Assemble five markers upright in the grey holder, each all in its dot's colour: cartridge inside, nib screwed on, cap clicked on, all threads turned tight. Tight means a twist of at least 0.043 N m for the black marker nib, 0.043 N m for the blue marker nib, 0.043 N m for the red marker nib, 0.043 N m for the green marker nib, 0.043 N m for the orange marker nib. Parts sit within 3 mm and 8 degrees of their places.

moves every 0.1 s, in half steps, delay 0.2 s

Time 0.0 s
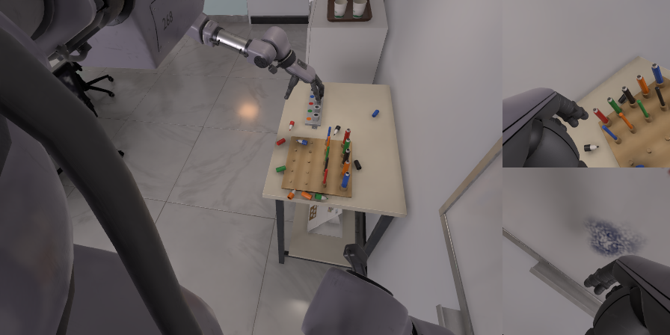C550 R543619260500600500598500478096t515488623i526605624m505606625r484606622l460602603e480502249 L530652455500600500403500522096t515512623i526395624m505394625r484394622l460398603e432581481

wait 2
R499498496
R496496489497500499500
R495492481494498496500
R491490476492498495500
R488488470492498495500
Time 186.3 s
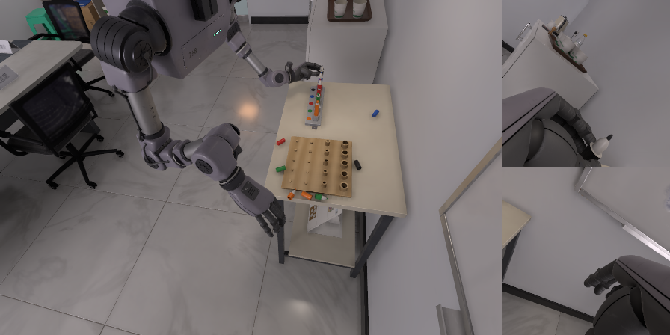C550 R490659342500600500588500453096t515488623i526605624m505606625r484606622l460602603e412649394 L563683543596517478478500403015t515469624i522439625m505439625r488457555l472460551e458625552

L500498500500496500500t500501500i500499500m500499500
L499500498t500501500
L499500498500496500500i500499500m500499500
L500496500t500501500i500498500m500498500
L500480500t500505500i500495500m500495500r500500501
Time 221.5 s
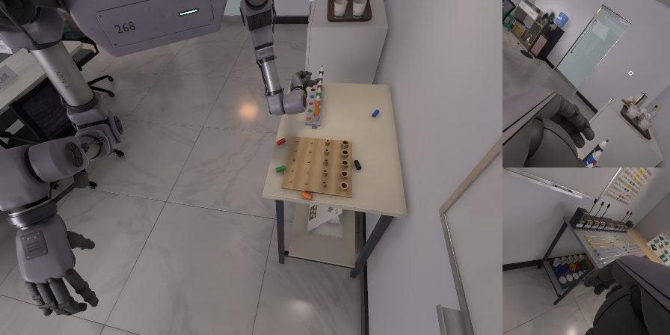C550 R412622293500600500536500407096t515488623i526605624m505606625r484606622l460602603e387612385 L542659501575525561563500422031t515476625i523430625m505430625r489460566l473462559e490585484

B465509572
B463509576
B461510579
B461510580
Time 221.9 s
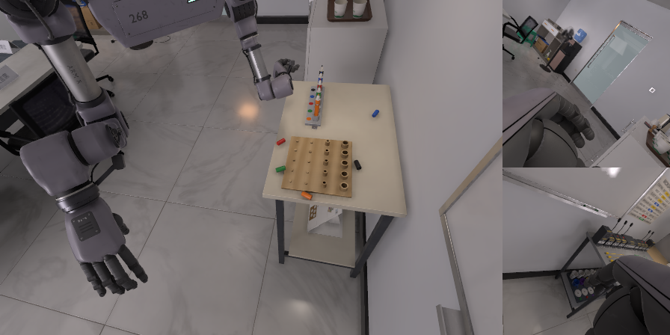C550 R433622303499600500554500416096t515488623i526605624m505606625r484606622l460602603e391612388 L521659532562525574577500436031t515476625i523430625m505430625r489460566l473462559e471585506

B461510580
B463510577
B465509572
B467509568
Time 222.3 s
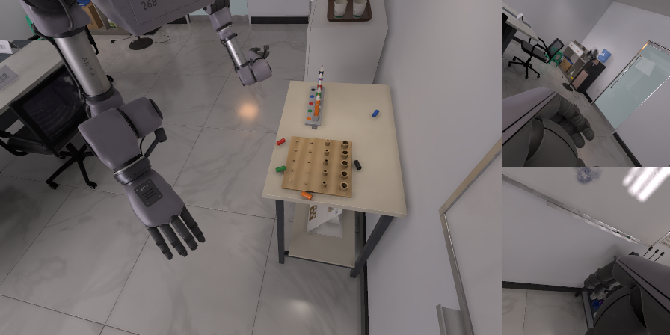C550 R455622321499600500572500430096t515488623i526605624m505606625r484606622l460602603e394612393 L487659564543525587589500455031t515476625i523430625m505430625r489460566l473462559e445585527

L500500500 B471508560
B475507551
B481505540
B487504528
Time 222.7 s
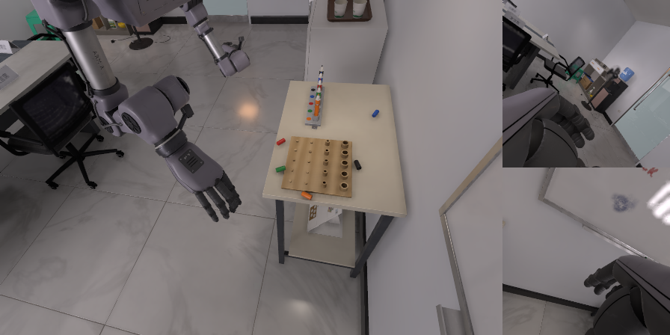C550 R468622337499600500583500444096t515488623i526605624m505606625r484606622l460602603e395612397 L457659581528525593596500471031t515476625i523430625m505430625r489460566l473462559e427585536

B492502517
hold
hold
hold
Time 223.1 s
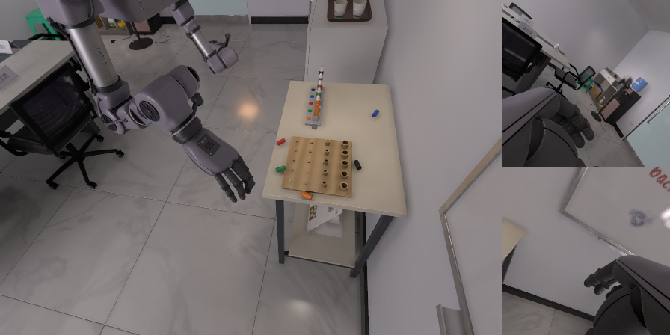C550 R474622346500600500587500452096t515488623i526605624m505606625r484606622l460602603e396612399 L441659588519525595598500480031t515476625i523430625m505430625r489460566l473462559e414585541

hold
hold
hold
L522502489505496481500t500498500m500501500
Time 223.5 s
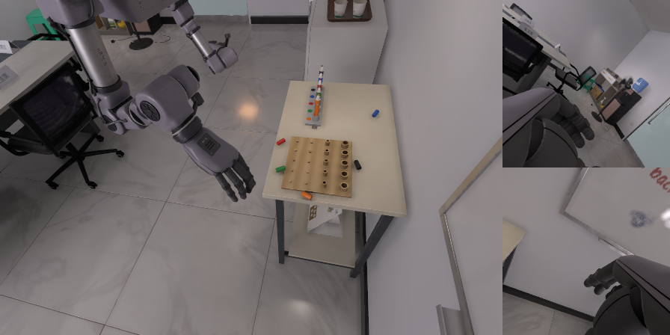C550 R473622345500600500587500451096t515488623i526605624m505606625r484606622l460602603e396612399 L441659588519525595598500480031t515476625i523430625m505430625r489460566l473462559e414585541

L545504478511492461500t500495500i500503500m500504500
L570508466516486442500t500494500i500504500
L585508460521482427500m500505500
L593508457523478420500i500504500
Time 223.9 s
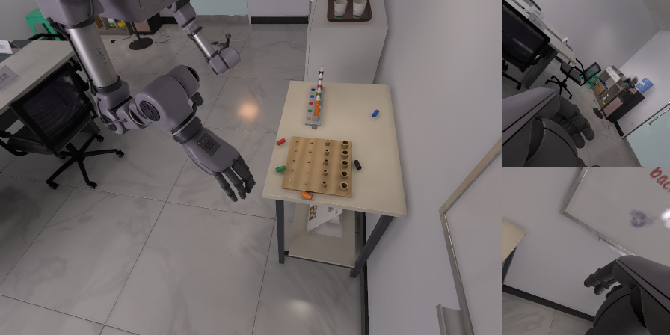C550 R473622345500600500587500451096t515488623i526605624m505606625r484606622l460602603e395612399 L447659585519517597597483484027t515473625i522431625m505432625r489460566l473462559e418588540

L596508454524476418500t501497499i500501500m500501500
L594508455523474420500t501500500m500501500
L593508453521474421500t500499500
L595506452521472421500t500502500i500502500
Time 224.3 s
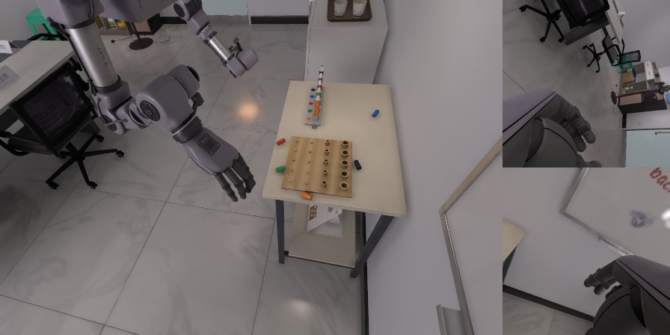C550 R474622345500600500587500451096t515488623i526605624m505606625r484606622l460602603e396612399 L466660576506492600575434491019t515469624i522435625m505436625r489460566l473462559e431597537

L593504451519470422500i500502500
L590504450519468422500t500501500
L589502448519464422500
L586502445515464423500
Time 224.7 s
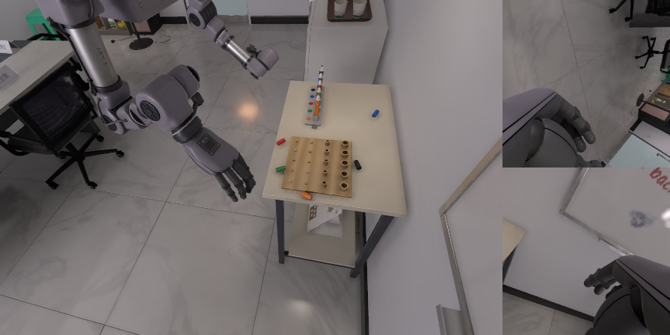C550 R473622345500600500587500451096t515488623i526605624m505606625r484606622l460602603e395612399 L484661566477483596529405490019t515470624i522436625m505436625r489460566l473462559e444603533

L582500446516464425500
L581498443515460423500
L580498441513458424500
L576498440512458427500
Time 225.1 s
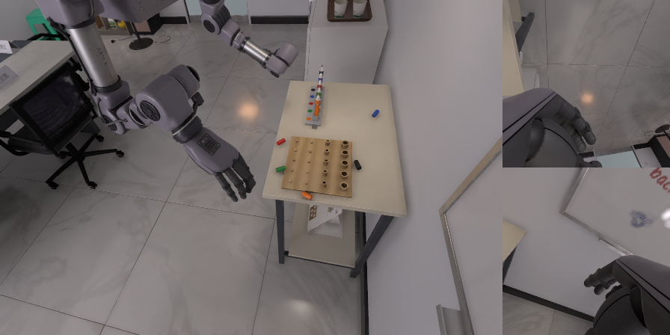C550 R473622345500600500587500451096t515488623i526605624m505606625r484606622l460602603e395612399 L501661554445494583478405479019t515470624i522436625m505436625r489460566l473462559e457607527

L572496437510456427500
L568496433510454427500
L564496432508452428500
L562496428507450429500
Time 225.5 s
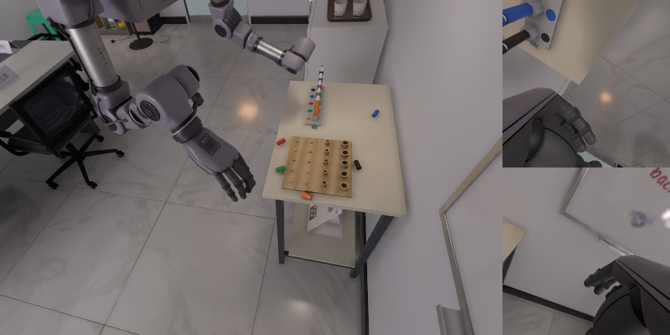C550 R474622345500600500587500451096t515488623i526605624m505606625r484606622l460602603e396612399 L516662540426524563442430459019t515470624i522436625m505436625r489460566l473462559e466609520

L559496430505450429500
L555496427505448429500
L553496426504446432500
L551496422502444433500
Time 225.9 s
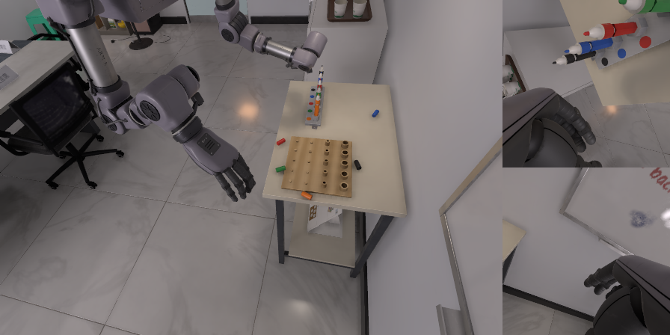C550 R474622345500600500587500451096t515488623i526605624m505606625r484606622l460602603e396612399 L529662524430560538434465433019t515470624i522436625m505436625r489460566l473462559e471610512

L549498421500446434500
L543500419498444434500
L543502419497444437500
L543504419495444438500
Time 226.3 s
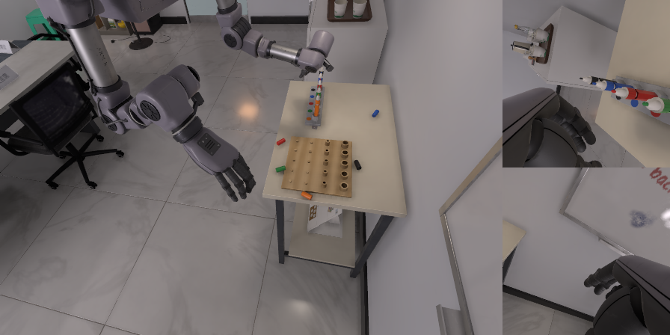C550 R474622345500600500587500451096t515488623i526605624m505606625r484606622l460602603e396612399 L540663509452586517453491412019t515470624i522436625m505436625r489460566l473462559e473611503

L536508428493448445500
L525518447493462460500
L513524473496480480500
L505518492499492492500
